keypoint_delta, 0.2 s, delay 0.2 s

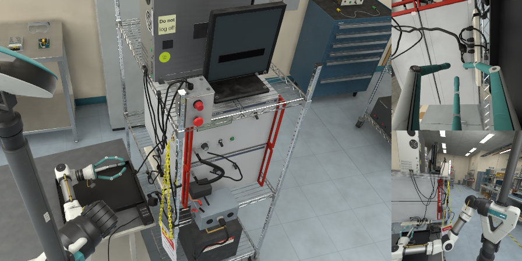R -288 1479 1341, 94 -9 31, -12 79 60, 38, tips 0 -25 199, 22 13 199, -22 13 199. Base. Camera 1608, 4 67 74, 100 -6 0

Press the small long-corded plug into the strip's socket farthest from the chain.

R511506412480508571452516565t500500500i500501500m500501500 B500500500
